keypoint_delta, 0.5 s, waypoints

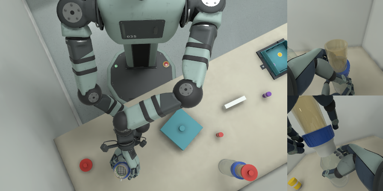R -78 1045 -91, 12 35 -93, -99 0 -12, 63, tips 13 2 104, 18 77 106, 4 78 105, -10 77 102. L -76 954 -90, -44 75 -50, -75 -1 66, 72, tips 13 3 105, 18 -81 105, 3 -82 105, -11 -82 102. Base. Camera 1906, 1 98 21, 100 -1 0

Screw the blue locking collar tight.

R497499499490501502521501502t501528497i499483500m500491500r500494500 L503498497515501493471500521t500484499i500513500m500508500r500512500 B500500500
